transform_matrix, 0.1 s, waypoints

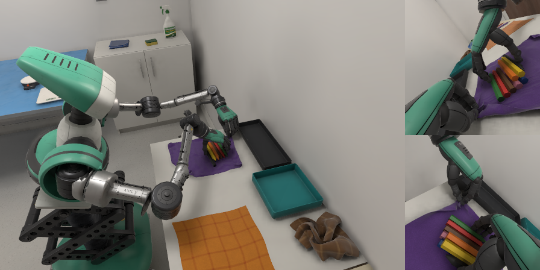R 616 -14 25, 0 0 -100, 99 11 0, 77, tips 16 2 125, 21 93 125, 4 94 125, -12 94 122, -28 89 109. L 706 73 23, 7 -34 -94, -20 92 -35, 0, tips 15 -45 122, 20 -56 126, 4 -53 124, -13 -49 122, -27 -52 109. Base. Camera 399 -846 802, 15 77 -63, 97 -24 -5
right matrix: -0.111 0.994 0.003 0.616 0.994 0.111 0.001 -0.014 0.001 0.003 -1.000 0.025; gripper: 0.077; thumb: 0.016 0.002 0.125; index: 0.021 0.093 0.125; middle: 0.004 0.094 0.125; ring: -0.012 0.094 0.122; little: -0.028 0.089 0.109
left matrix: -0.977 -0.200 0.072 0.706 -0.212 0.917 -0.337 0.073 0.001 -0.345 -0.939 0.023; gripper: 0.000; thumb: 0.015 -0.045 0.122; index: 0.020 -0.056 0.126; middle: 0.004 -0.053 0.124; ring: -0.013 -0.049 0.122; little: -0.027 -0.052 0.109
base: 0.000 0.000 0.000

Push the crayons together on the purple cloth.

right matrix: -0.015 1.000 0.002 0.620 1.000 0.015 -0.003 -0.018 -0.003 0.002 -1.000 0.023; gripper: 0.061; thumb: 0.016 0.010 0.125; index: 0.021 0.089 0.126; middle: 0.004 0.093 0.125
left matrix: -0.977 -0.200 0.072 0.706 -0.212 0.917 -0.337 0.073 0.002 -0.345 -0.939 0.023; thumb: 0.019 -0.064 0.112; index: 0.020 -0.040 0.119; middle: 0.004 -0.048 0.121
